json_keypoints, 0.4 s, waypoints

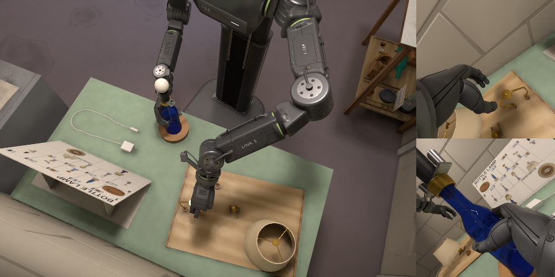R 435 -1 133, 24 97 -3, 97 -24 1, 45, tips 13 8 105, 18 66 105, 4 66 105, -10 68 102, -23 75 92. L 650 265 207, 0 0 -100, -94 -34 0, 41, tips 13 -13 104, 20 -66 105, 6 -67 106, -8 -34 55, -18 -33 51. Base. Camera 789 371 1126, -33 -20 -92, -56 83 2
{"right": {"points": [406.0, -117.1, 137.0, 403.2, 7.1, 132.6, 466.7, -8.6, 133.0], "thumb": [13.2, 8.3, 104.9], "index": [18.1, 66.3, 105.2], "middle": [3.7, 66.3, 105.4], "ring": [-10.5, 67.9, 102.3], "little": [-22.6, 75.5, 91.5]}, "left": {"points": [649.8, 264.8, 326.6, 621.0, 254.3, 206.6, 678.8, 275.0, 206.7], "thumb": [12.6, -12.6, 104.2], "index": [19.8, -66.4, 105.4], "middle": [5.6, -66.7, 105.5], "ring": [-8.0, -33.8, 55.5], "little": [-18.1, -32.6, 50.5]}, "base": [0.0, 0.0, 0.000]}

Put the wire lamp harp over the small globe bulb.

{"right": {"points": [406.1, -117.2, 136.6, 410.5, 5.3, 132.6, 459.5, -6.9, 132.8], "thumb": [12.4, 37.2, 100.8], "index": [17.3, 49.8, 102.5], "middle": [4.0, 55.7, 103.2], "ring": [-10.3, 60.9, 101.3], "little": [-21.5, 72.4, 92.6]}, "left": {"points": [654.1, 252.8, 301.5, 625.0, 242.2, 181.5, 683.2, 263.2, 181.5], "thumb": [12.8, -12.4, 104.2], "index": [19.8, -66.6, 105.4], "middle": [5.6, -67.2, 104.8], "ring": [-8.0, -33.8, 55.6], "little": [-18.0, -32.6, 50.6]}}
